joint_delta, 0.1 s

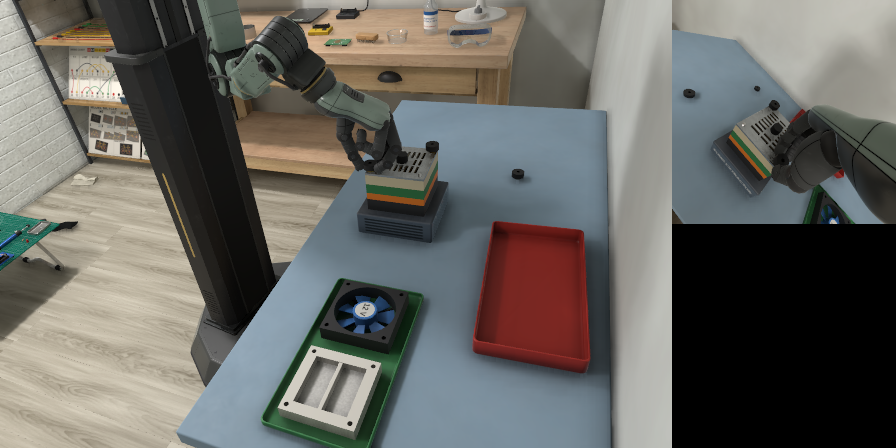R joints 32 -3 121 30 -94 -47, 470 -110 152, 0 0 -100, 92 40 0, 16, tips 20 39 148, 31 73 149, 8 74 150, -13 52 68. Torso joints 770. Camera 876 -818 623, -46 66 -60, 86 50 -12

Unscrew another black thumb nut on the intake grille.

R517551445567410353485t500516495i499493498m500491496r500499500
